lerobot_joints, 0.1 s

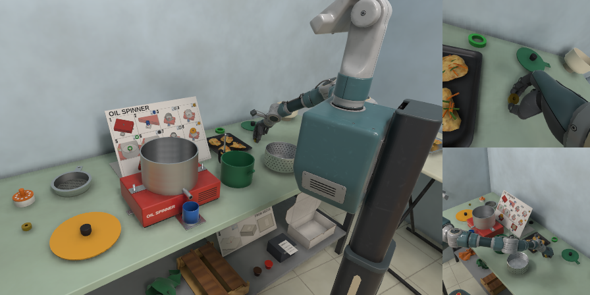R joints 84 64 -122 63 67 -26 75, 594 -558 799, 12 12 -98, 69 -72 0, 21, tips 15 27 124, 24 62 126, 7 63 125, -10 40 64, -21 39 58. Torso joints 695. Base. Camera -119 711 1488, 53 -71 -46, -78 -62 6
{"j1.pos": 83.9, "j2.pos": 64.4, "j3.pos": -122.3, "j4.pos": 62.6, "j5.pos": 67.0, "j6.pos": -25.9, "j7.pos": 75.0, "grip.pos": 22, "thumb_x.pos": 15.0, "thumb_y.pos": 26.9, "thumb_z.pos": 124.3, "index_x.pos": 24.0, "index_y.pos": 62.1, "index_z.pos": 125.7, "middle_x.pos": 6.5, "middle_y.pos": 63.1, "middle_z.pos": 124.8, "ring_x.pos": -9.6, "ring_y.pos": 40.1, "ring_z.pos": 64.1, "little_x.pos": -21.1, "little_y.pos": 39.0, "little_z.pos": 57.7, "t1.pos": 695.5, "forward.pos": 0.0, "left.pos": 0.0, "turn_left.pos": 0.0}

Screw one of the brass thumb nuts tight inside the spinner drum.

{"j1.pos": 85.7, "j2.pos": 65.7, "j3.pos": -121.9, "j4.pos": 64.3, "j5.pos": 68.2, "j6.pos": -27.1, "j7.pos": 72.0, "grip.pos": 6, "thumb_x.pos": 17.0, "thumb_y.pos": 43.0, "thumb_z.pos": 120.3, "index_x.pos": 22.7, "index_y.pos": 54.4, "index_z.pos": 123.5, "middle_x.pos": 6.4, "middle_y.pos": 57.9, "middle_z.pos": 122.5, "ring_x.pos": -9.6, "ring_y.pos": 40.0, "ring_z.pos": 61.1, "little_x.pos": -19.9, "little_y.pos": 39.0, "little_z.pos": 55.8, "t1.pos": 695.5, "forward.pos": 0.0, "left.pos": -0.2, "turn_left.pos": 0.0}
